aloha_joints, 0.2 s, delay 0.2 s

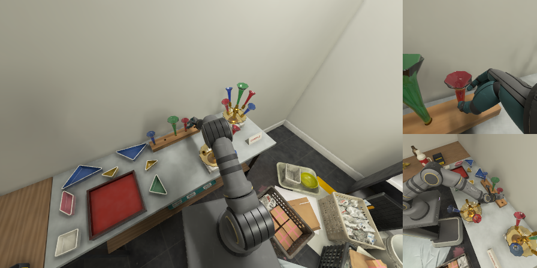R joints -9 59 -13 81 -56 -29 110, 694 113 92, 25 66 -71, 93 -36 0, 18, tips 13 19 104, 13 61 105, 5 36 62. Torso joints 580. Camera 38 181 769, 63 -16 -76, -21 -98 3
[-0.152, 1.030, -0.235, 1.406, -0.973, -0.511, 1.927, 0.22, 0.013, 0.019, 0.104, 0.013, 0.061, 0.105, 0.005, 0.036, 0.062, 0.580]

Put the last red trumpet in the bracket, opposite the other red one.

[-0.168, 1.070, -0.229, 1.370, -0.936, -0.494, 1.906, 0.11, 0.013, 0.024, 0.104, 0.013, 0.056, 0.105, 0.005, 0.037, 0.062, 0.580]
